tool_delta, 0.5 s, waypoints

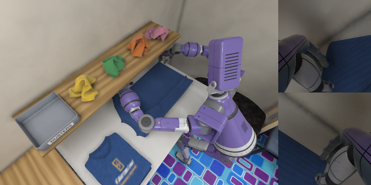R 221 987 1011, -1 100 -1, -77 0 64, 31, tips 15 24 124, 21 69 125, 4 70 125, -13 70 122. L -173 988 648, 0 100 0, 77 0 -64, 31, tips 15 -24 124, 21 -70 125, 4 -69 125, -13 -70 122. Base. Camera 1826, 0 83 56, 100 0 0

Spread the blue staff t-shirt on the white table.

R490524542500500501501t500499500i500501500m500500500r500499500 L509470543500500501501t500501500i500499500m500500500r500500500 B501500500
